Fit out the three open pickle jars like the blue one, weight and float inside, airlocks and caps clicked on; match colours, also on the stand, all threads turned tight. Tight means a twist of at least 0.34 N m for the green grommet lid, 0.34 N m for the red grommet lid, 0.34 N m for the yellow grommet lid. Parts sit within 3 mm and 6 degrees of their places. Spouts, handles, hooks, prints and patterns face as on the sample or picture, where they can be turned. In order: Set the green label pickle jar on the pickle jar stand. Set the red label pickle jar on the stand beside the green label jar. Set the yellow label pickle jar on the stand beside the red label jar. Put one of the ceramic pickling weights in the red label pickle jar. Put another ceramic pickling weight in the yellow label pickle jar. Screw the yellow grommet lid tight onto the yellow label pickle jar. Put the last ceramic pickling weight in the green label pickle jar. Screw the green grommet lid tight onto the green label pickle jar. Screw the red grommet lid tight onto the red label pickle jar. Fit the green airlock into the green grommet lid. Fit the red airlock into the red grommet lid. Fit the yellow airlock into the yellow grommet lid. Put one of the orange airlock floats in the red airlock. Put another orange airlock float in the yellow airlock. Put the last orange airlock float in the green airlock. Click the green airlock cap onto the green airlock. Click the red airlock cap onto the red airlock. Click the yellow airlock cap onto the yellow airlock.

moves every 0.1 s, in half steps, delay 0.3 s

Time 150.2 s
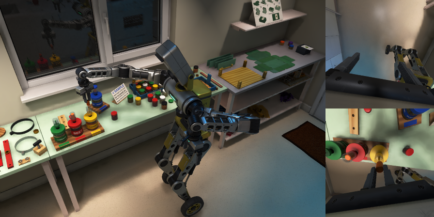C538 R373761601501600499560500580021e433723638 L538745468500600500456500590110e607704482

hold
hold
R500512498
R500524498
R500532500
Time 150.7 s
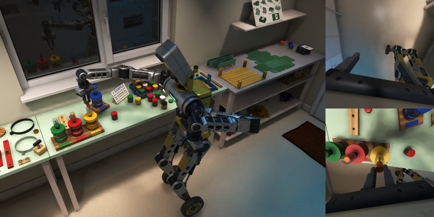C538 R373764601500600499560500580021e433725638 L538745468500600500456500590110e607704482

R500534500
R500532500
R500526500
R500516500
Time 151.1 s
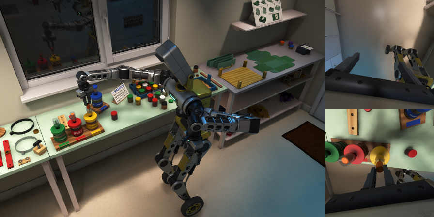C538 R373768601500600499560500580021e433727638 L538745468500600500456500590110e607704482

R500506500500500500521
hold
hold
hold
